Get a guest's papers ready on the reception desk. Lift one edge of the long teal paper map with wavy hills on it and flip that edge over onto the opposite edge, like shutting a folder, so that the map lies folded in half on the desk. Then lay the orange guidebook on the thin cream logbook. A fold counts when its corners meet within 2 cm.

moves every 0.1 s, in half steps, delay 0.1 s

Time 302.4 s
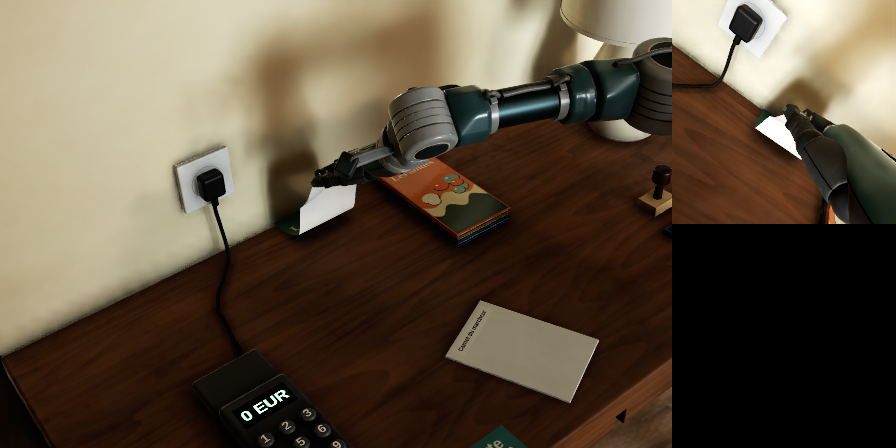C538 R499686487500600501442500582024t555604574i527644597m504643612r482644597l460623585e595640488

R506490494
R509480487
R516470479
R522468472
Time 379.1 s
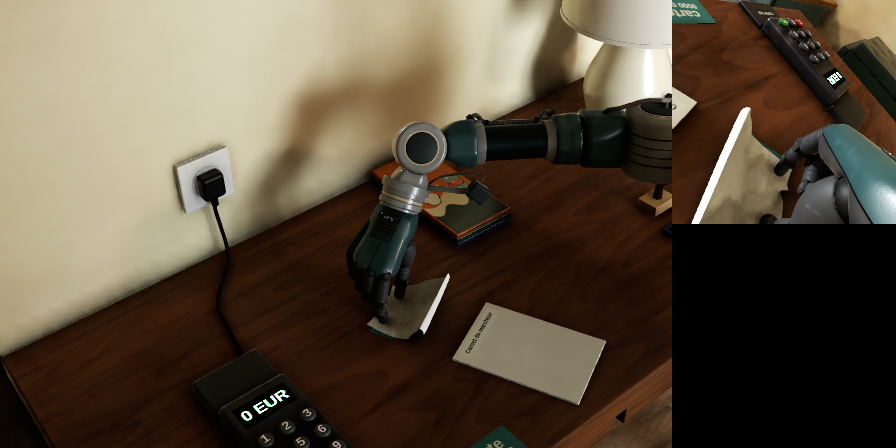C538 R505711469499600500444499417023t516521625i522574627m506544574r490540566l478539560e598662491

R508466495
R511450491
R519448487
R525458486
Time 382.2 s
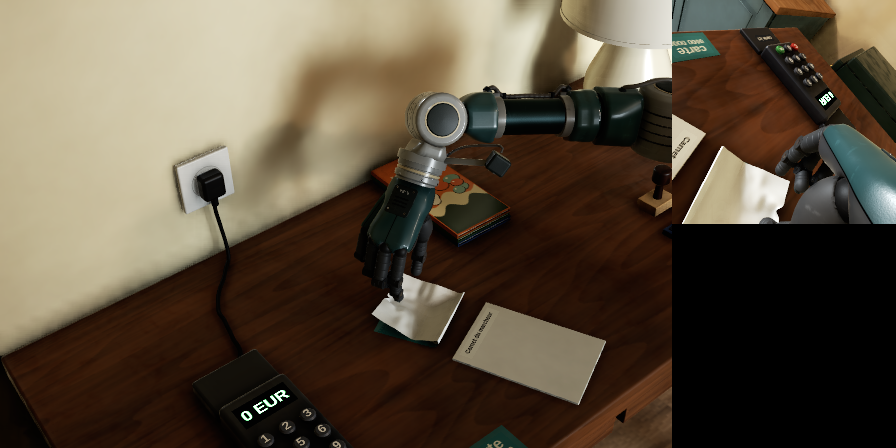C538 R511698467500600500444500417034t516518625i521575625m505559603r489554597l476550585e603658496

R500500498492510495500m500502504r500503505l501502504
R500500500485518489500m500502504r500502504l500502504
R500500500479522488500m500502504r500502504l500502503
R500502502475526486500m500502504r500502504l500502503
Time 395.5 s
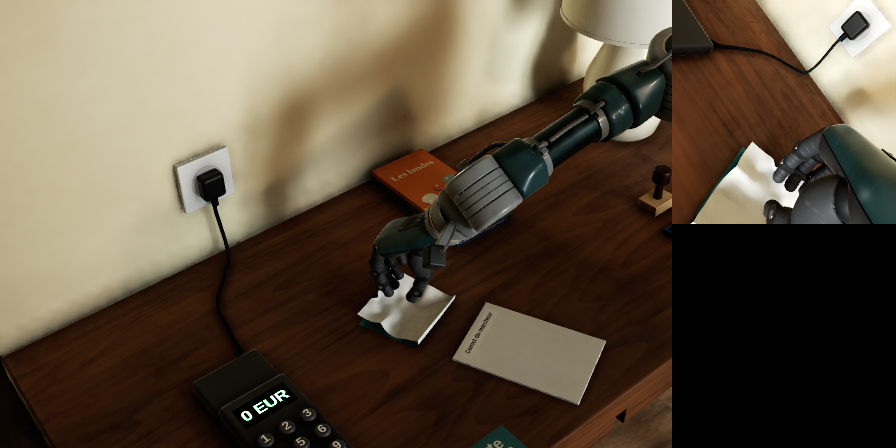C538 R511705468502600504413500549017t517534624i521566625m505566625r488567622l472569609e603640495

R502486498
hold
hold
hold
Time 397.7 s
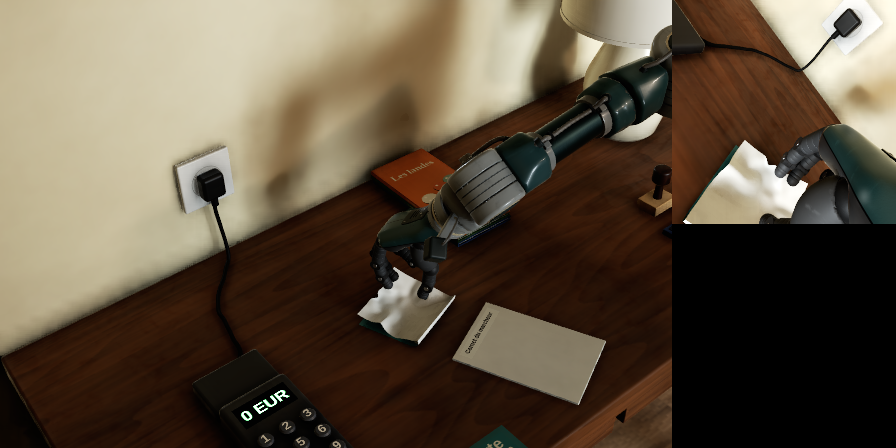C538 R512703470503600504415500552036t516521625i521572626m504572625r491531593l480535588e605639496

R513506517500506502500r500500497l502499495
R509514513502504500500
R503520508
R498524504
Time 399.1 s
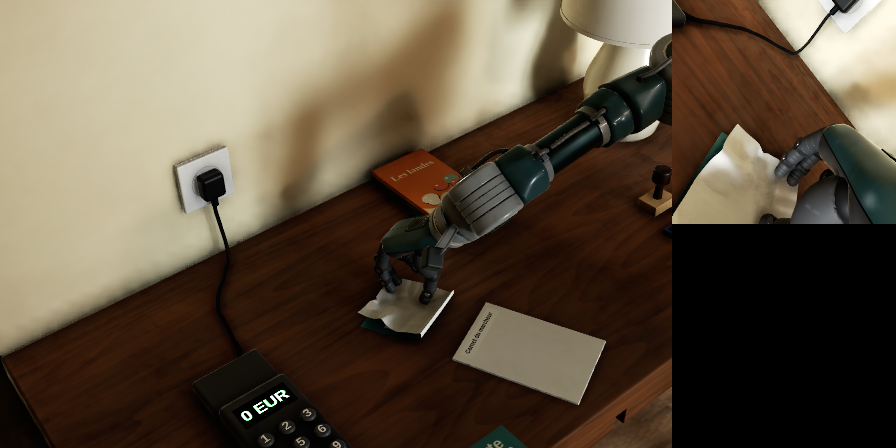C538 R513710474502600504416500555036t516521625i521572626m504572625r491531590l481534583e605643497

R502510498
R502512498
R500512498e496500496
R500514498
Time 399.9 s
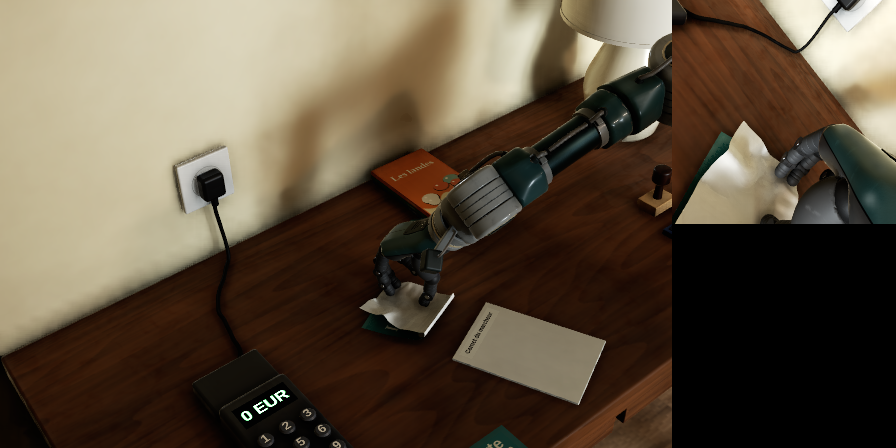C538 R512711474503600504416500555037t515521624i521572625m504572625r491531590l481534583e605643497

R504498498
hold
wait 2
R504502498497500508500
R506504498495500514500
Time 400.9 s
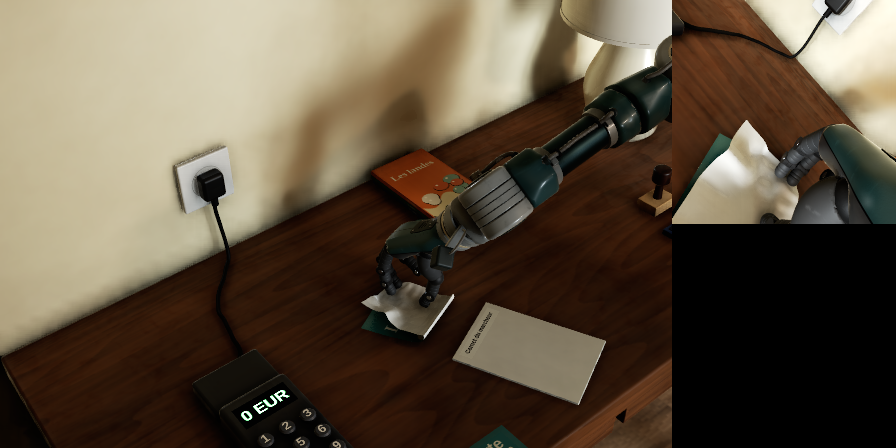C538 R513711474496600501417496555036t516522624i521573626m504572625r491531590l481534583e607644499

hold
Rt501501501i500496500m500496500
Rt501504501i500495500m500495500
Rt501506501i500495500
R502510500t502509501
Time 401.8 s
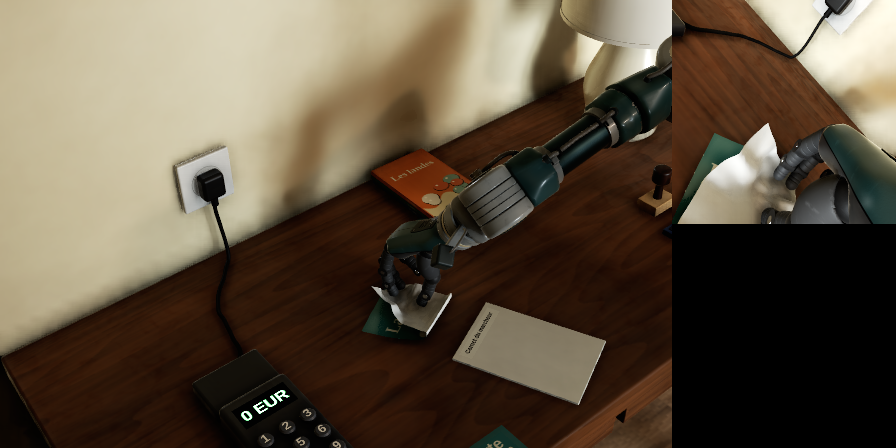C538 R513711474496600501417496555026t516528625i521570626m504568625r491531590l481534583e607644499

Rt501507495
Rt500500497
Rt499494501i500496499
Rt500493503i500494499
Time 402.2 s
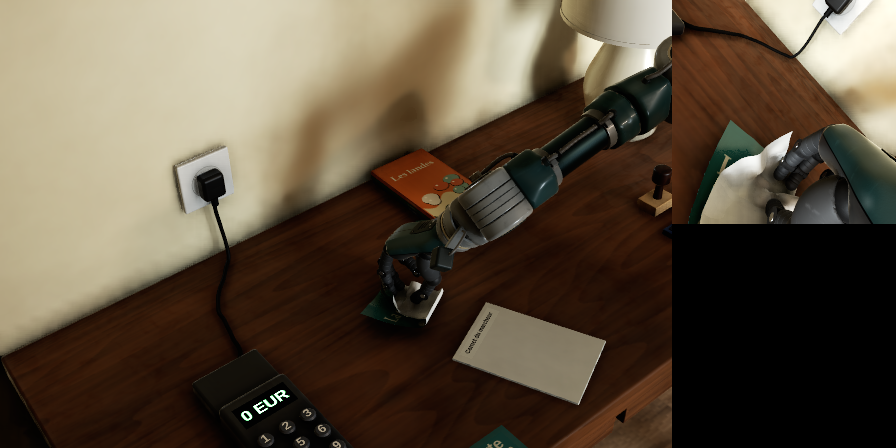C538 R513712474495600501417495555021t517532621i521569626m504567625r491531590l481534583e607644499

Rt500494503i500493498
Rt500494503i500496499
Rt499489504i500501500
Rt498485504i500503501
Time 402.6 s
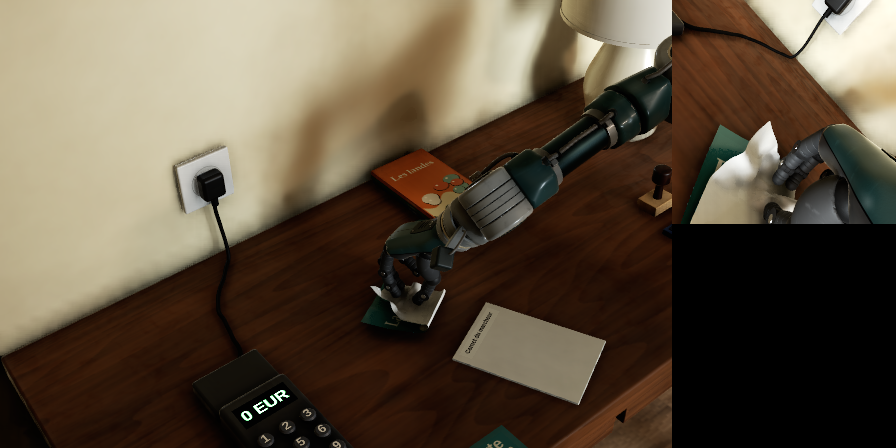C538 R513712474495600501417495555020t517531624i521564624m504567625r491531590l481534583e607644499

Rt497481503i500503501
Rt498480500i500510501m500508500
Rt499482497i500509500
Rt500489497
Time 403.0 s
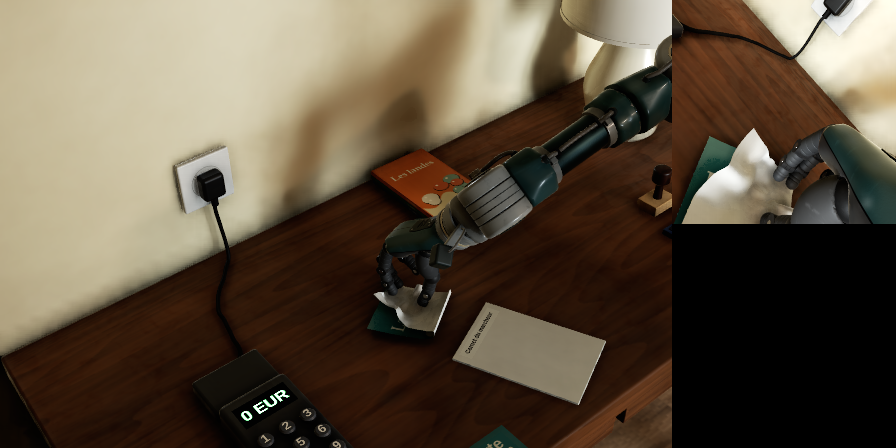C538 R513711474496600501417496555035t515520625i521571626m504571625r491531590l481534583e607644499

Rt501498496
Rt501502497
Rt500500499
R502504498t500501502
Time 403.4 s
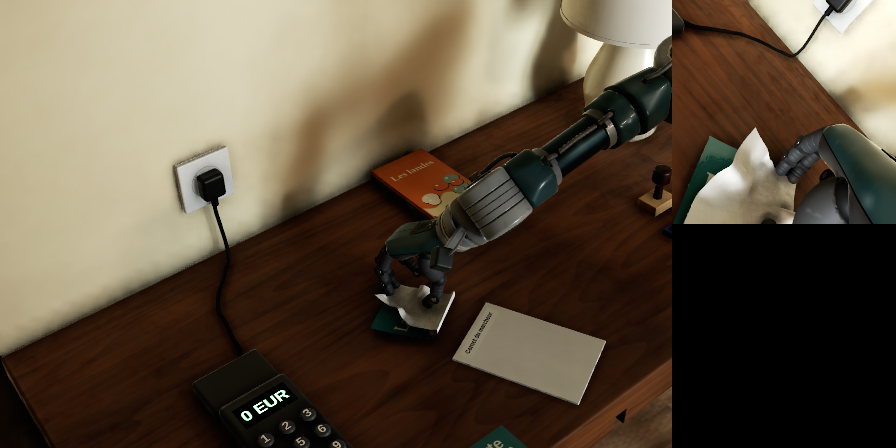C538 R513712474496600501417496555043t516517621i521575625m504575625r491531590l481534583e607644499

Rt500502503
Rt501504503
Rt501507503
Rt501507503
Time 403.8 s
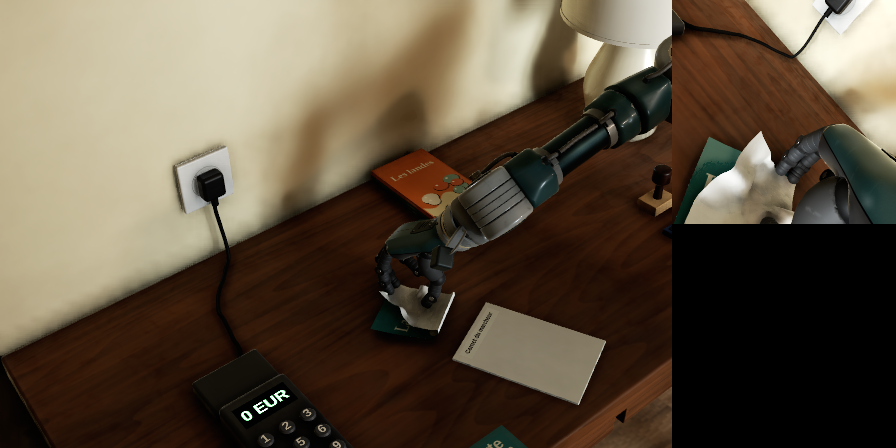C538 R513711474496600501417496555041t516519623i521575625m504575625r491531590l481534583e607644499

Rt502507503
Rt502507501
Rt502506499
Rt502505496
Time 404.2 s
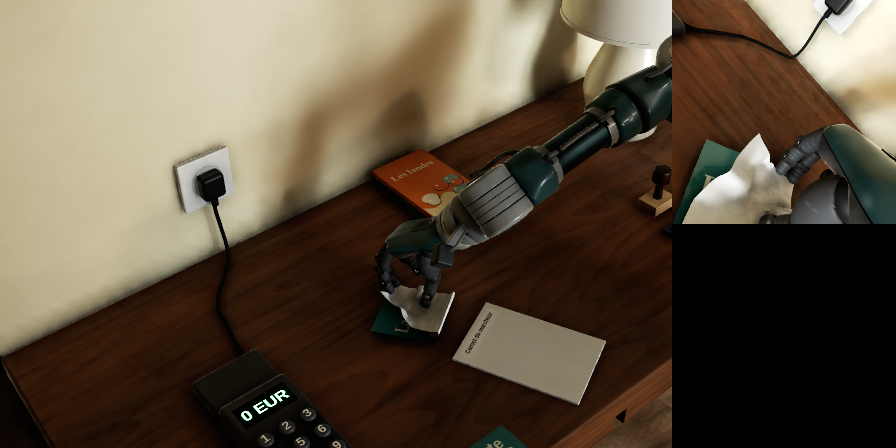C538 R513711474496600501417496555039t516521627i521576625m504575625r491531590l481534583e607644499

R502510500t502497495
R502500500t502499494
R502484498t502503494
R500464496t500497500
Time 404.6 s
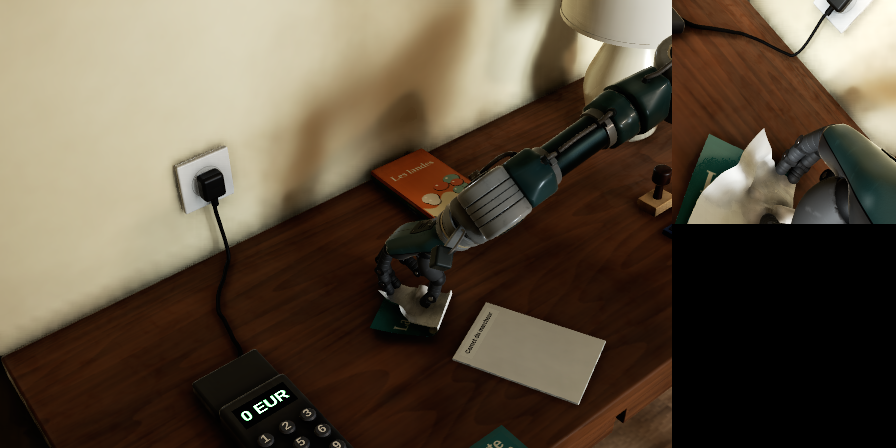C538 R513711474497600501417496555039t518521620i521576625m504575625r491531590l481534583e608644499

R500456494t499497503
R499458492t498496505
R499468490
hold
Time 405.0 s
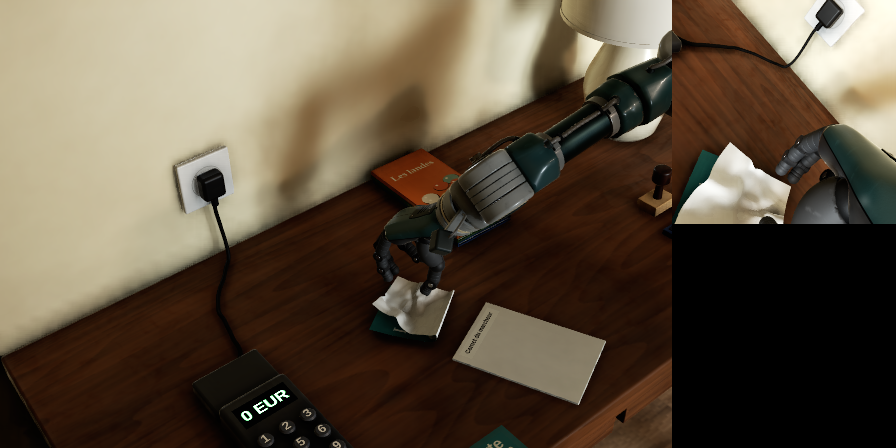C538 R513704473496600501417496555042t516518623i521575625m504575625r491531590l481534583e608642499

hold
hold
R500492496
R500486494
R500486494
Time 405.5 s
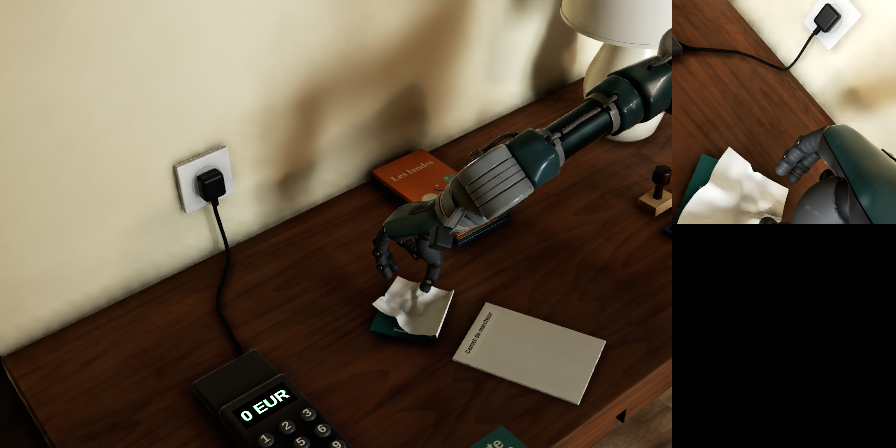C538 R512702473496600502417496555042t516519624i521575625m504575625r491531590l481534583e608641499

hold
hold
hold
Rt499493500i500506500m500493502r501495489l503495491
Rm500486495
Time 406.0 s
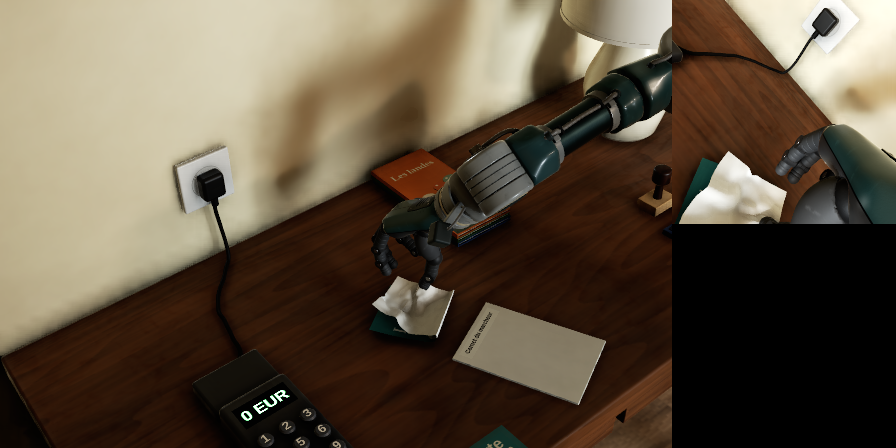C538 R512701472496600501417496555042t516518624i521575625m504575625r491531590l481534583e608640499

Rm501485495l502497492
Rm501486494r499500494l501500495
Rm501487493l501501496
Rm500487492r499501496l501501496
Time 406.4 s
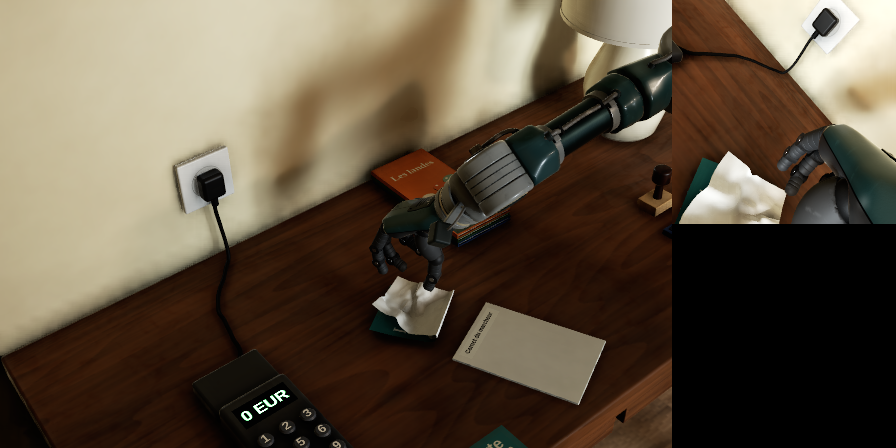C538 R512701472496600502417496555043t515512624i521581625m505558620r492526578l482530572e608640499

Rm500488492r500502496l501501496
Rm500489491r500502496l501501496
Rm501490490r500502496l500501496
Rm501490490r499502496l500501496
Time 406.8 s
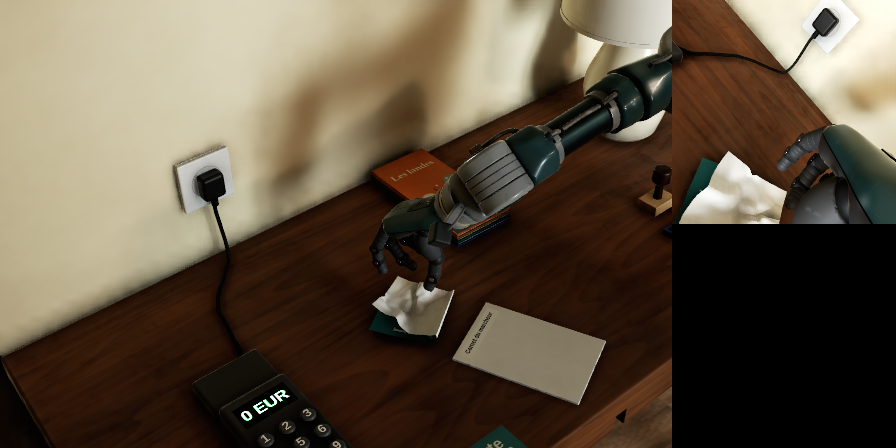C538 R512701472496600502417496555034t515512624i521581625m505541607r492529573l482531567e608640499

Rm500491489r499502496l500502497
Rm500492489r499502497l500502497
Rm500493489r499503497l500502497
R502496498500496500500m500496491r500503497
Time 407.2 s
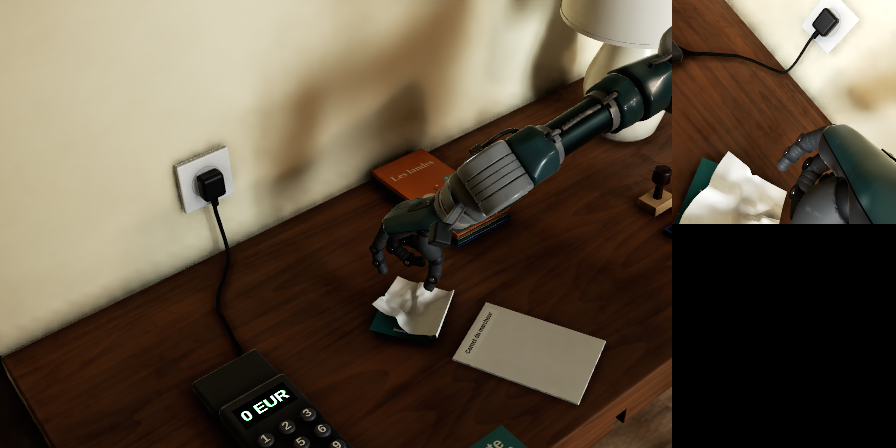C538 R512701472496600502417496555030t515511624i521581625m505531595r491531569l481533563e608640499

R502494498500486498500m500498493r500503497
R502490498500476496500m500500495
R500488498500468496500m500501495l501500499
R500490494500464496500m500501496
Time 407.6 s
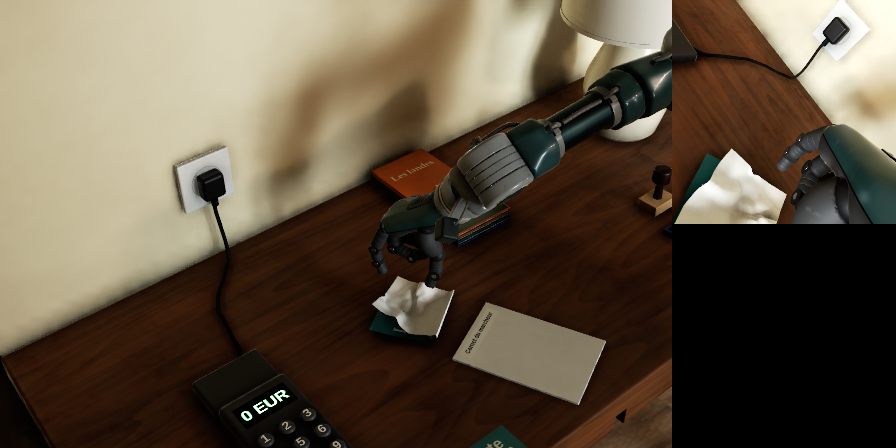C538 R512700472498600501411498545028t515511624i521581625m505529586r491534566l480534561e609641500

R499494492500460496500m500501496
R497496492500460498500m500502496
R497498492500460500500m500502496e506504506
R499500490500462500500m500502496
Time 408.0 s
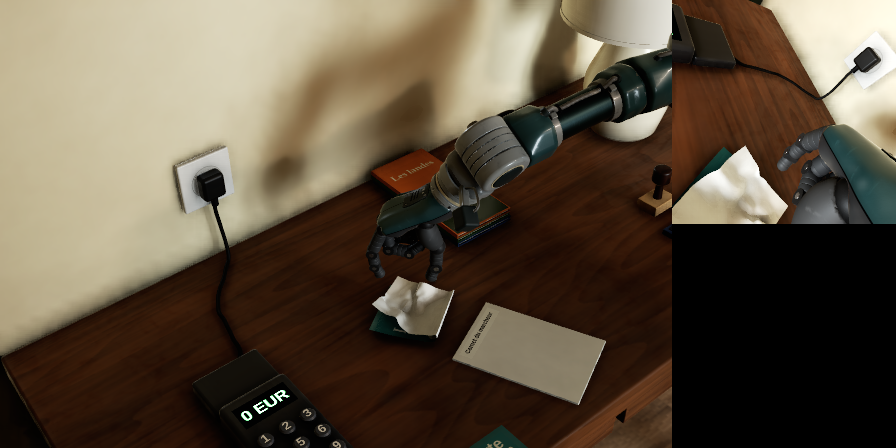C538 R511699471500600500402500520029t515511624i521581625m505530581r491534566l481534560e611641502

R499498490500462500500m500502496
R497500490500462500500m500502496
R497500490500460500500m500502496
R497500490500460500500m500502496
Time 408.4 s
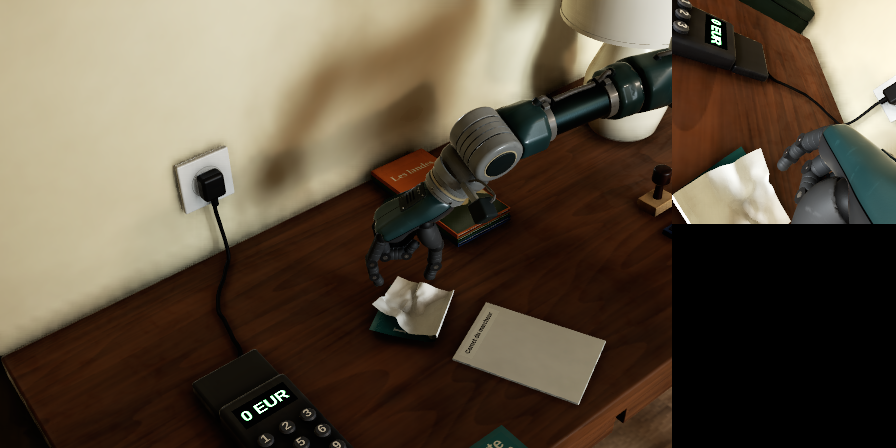C538 R511699470500600500400500493031t515511624i521581625m505533575r491534566l481534560e612643502

R499500490500460500500m500502496
R499500490502462500500m500502497
R499500490502466500500
R499500492500472500500m500501499
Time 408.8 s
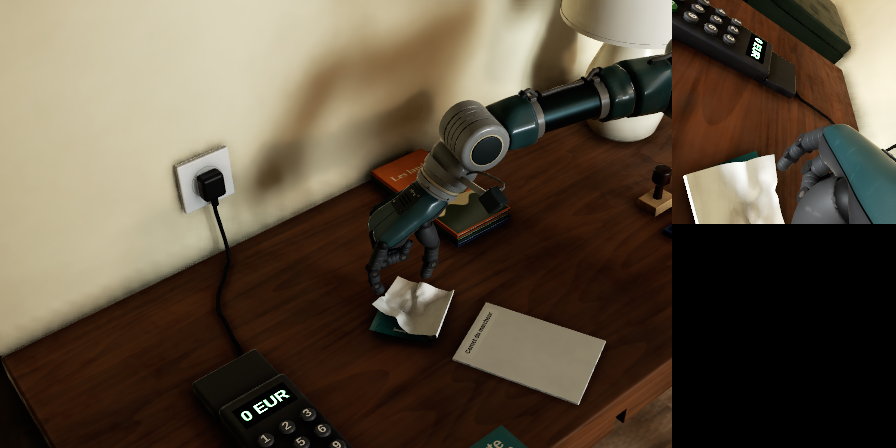C538 R510699468500600501406500466032t515511624i521581625m505536571r491534566l481534560e611646502

R499500492500478500500
R502500494500486500500
R502498496
Re498498498
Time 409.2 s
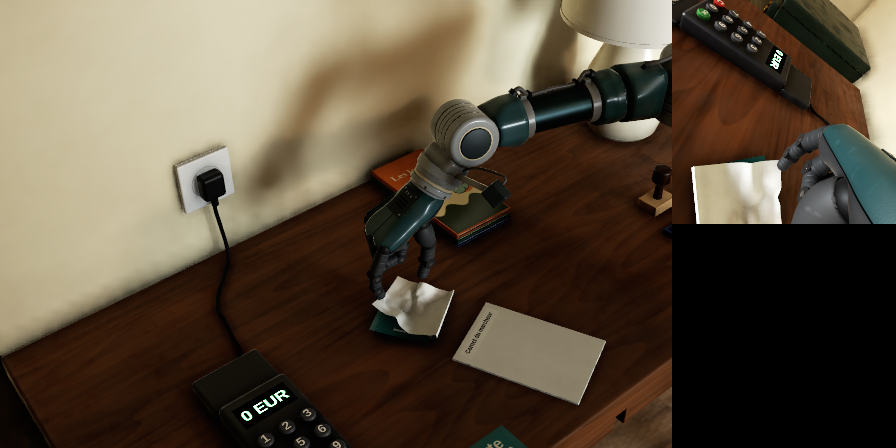C538 R509699467500600501411500454032t515511624i521581625m505536570r491534566l481534560e610648501

hold
hold
R502506494500504502500
R501512492500508502500
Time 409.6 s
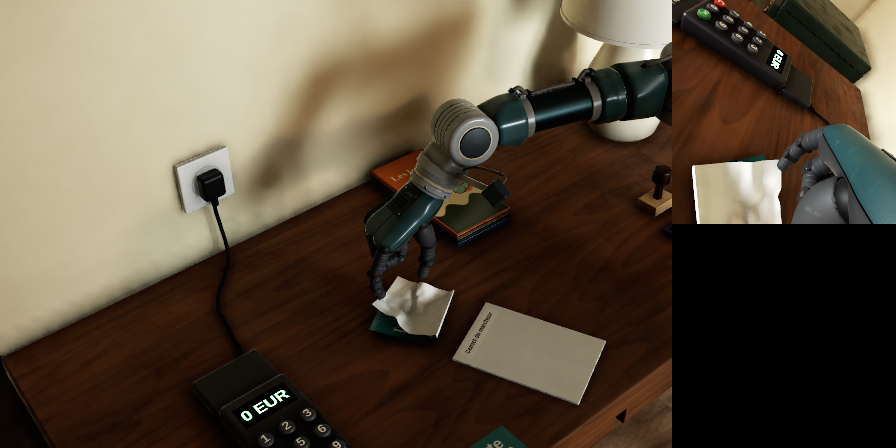C538 R509700467500600500411500455032t515511624i521581625m505536570r491534566l481534560e610647501

R501520490498512502500
R501522488498512502500
R499524488500508500500
R497524488
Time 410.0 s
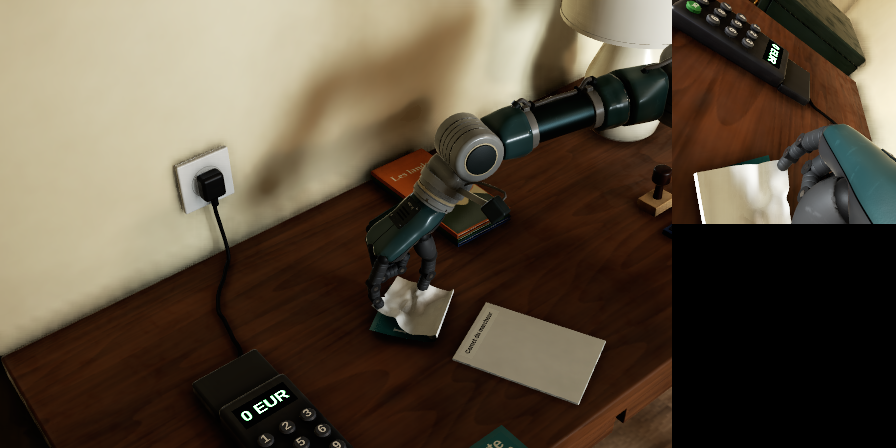C538 R509704466499600500408499461032t515511624i521581625m505536570r491534566l481534560e610648502

R495522488
R497520490
R499516492
R499514492e496504496
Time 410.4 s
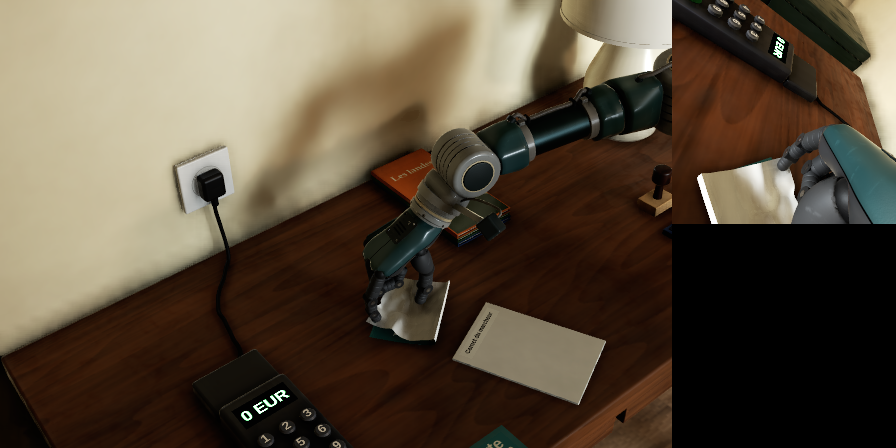C538 R508708464499600500408499461032t515511624i521581625m505536570r491534566l481534560e608650500

R500508494e496500496
hold
hold
hold
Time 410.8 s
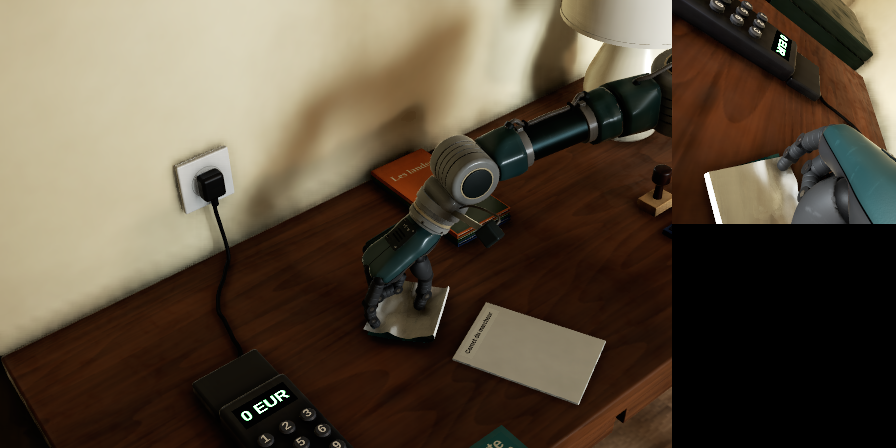C538 R508710464499600500408499461032t515511624i521581625m505536570r491534566l481534560e608650500

hold
R502502498
R502506498
R502510496
R504510496
R504512496
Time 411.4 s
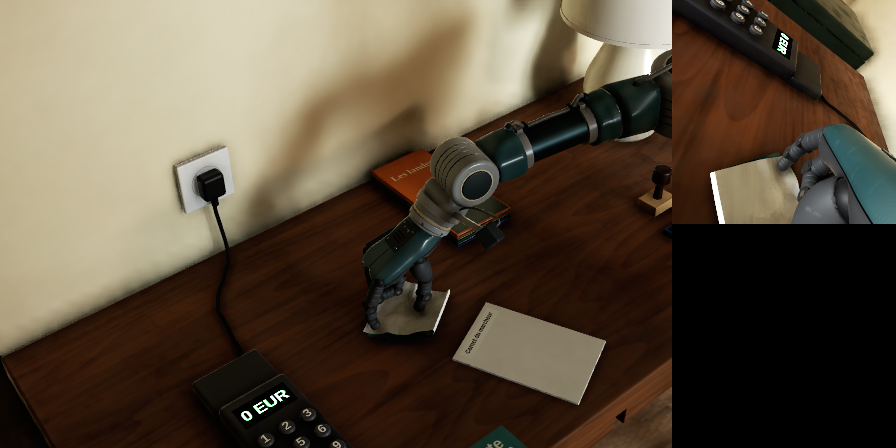C538 R508711464499600500408499461032t515511624i521581625m505536570r491534566l481534560e607650500

R502512498
R502498498
Rt501501500
hold
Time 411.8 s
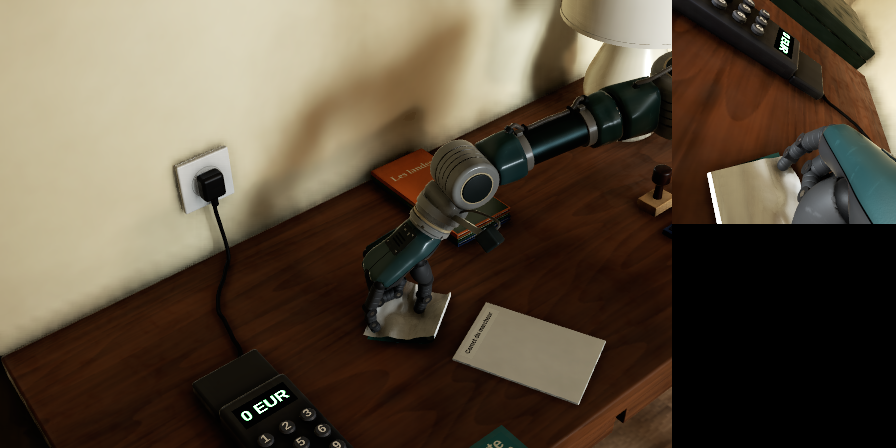C538 R508711463500600500408500461032t514511624i521581625m505536570r491534566l481534560e607651500

hold
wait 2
R502502498
R502506498
R502508498
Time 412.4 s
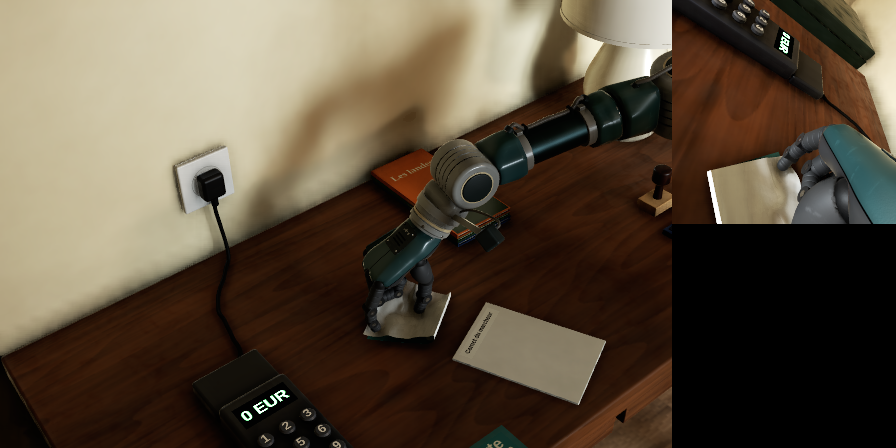C538 R508711463499600500408499461032t515512624i521581625m505536570r491534566l481534560e607651500

R502510498
hold
hold
Rt501505500i500498500
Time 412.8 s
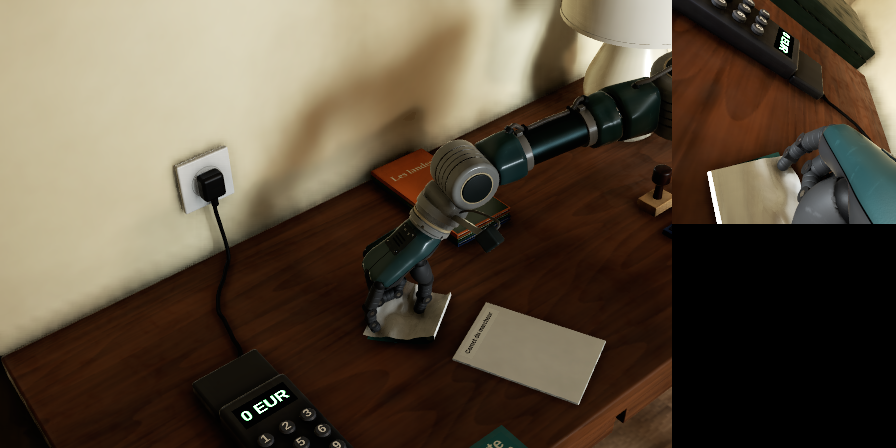C538 R508711463499600500408499461033t515511624i521581625m505536570r491534566l481534560e607651500

Rt502510500i500491500
Rt501510501
hold
Rt501511500i499494500
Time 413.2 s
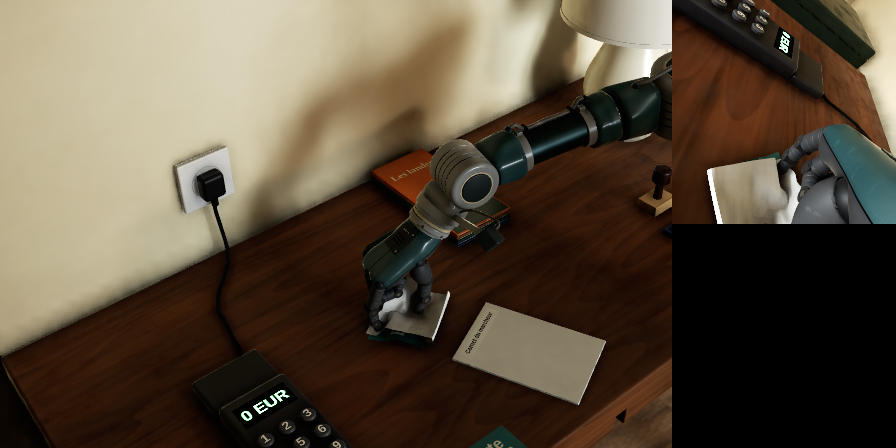C538 R508711463499600500408499461027t515513624i521575625m505536570r491534566l481534560e607651500

Rt502517499i500498500
Rt503521497
Rt503523496
Rt503519496
